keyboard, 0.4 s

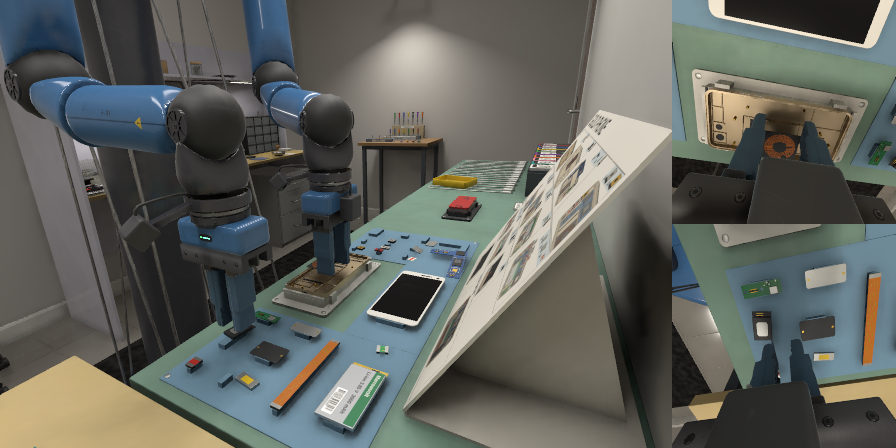R -131 232 384, 0 100 0, 87 0 -50, 17. L -14 240 550, 0 100 0, -51 0 -86, 39. Base. Camera 282, -1 30 95, 100 4 0

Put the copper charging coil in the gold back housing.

L> d1 f7 w1 x4
